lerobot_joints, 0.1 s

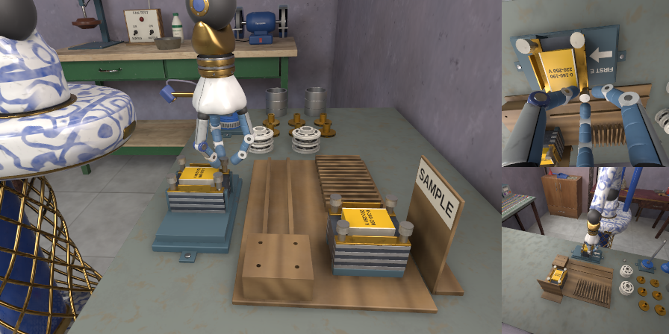R joints -1 31 -10 122 12 27 -73, 438 -49 95, 0 1 -100, 58 81 1, 24, tips 0 -20 146, 17 10 146, -17 10 146. Torso joints 576. Base. Camera 541 -579 355, -9 88 -47, 100 8 -3
{"j1.pos": -0.6, "j2.pos": 31.3, "j3.pos": -9.8, "j4.pos": 122.4, "j5.pos": 12.0, "j6.pos": 27.4, "j7.pos": -73.0, "grip.pos": 17, "thumb_x.pos": 0.0, "thumb_y.pos": -20.2, "thumb_z.pos": 146.5, "index_x.pos": 17.1, "index_y.pos": 10.1, "index_z.pos": 146.2, "middle_x.pos": -17.2, "middle_y.pos": 9.8, "middle_z.pos": 146.1, "t1.pos": 576.5, "forward.pos": 0.0, "left.pos": 0.0, "turn_left.pos": 0.0}

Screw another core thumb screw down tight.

{"j1.pos": 6.1, "j2.pos": 30.9, "j3.pos": -2.3, "j4.pos": 122.6, "j5.pos": 4.3, "j6.pos": 26.6, "j7.pos": -95.9, "grip.pos": 17, "thumb_x.pos": 0.0, "thumb_y.pos": -19.4, "thumb_z.pos": 146.5, "index_x.pos": 16.7, "index_y.pos": 9.8, "index_z.pos": 146.2, "middle_x.pos": -16.5, "middle_y.pos": 10.0, "middle_z.pos": 146.0, "t1.pos": 576.6, "forward.pos": -0.1, "left.pos": -0.1, "turn_left.pos": 0.0}
